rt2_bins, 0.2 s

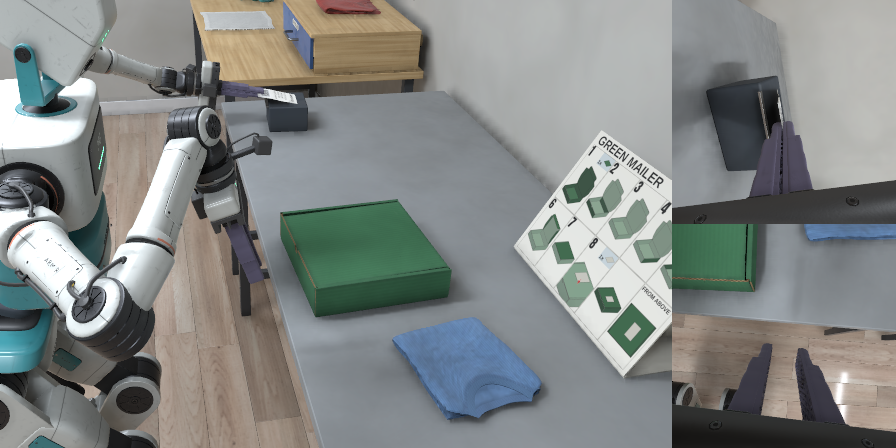R 402 -277 165, 31 0 -95, 0 -100 0, 29. L 497 722 98, 99 -2 -16, 16 -1 99, 0. Base. Camera 337 -1271 824, 17 85 -50, 98 -18 3

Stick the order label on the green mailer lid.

0 128 128 128 128 128 128 197 129 128 134 128 128 128 255 128 128 128
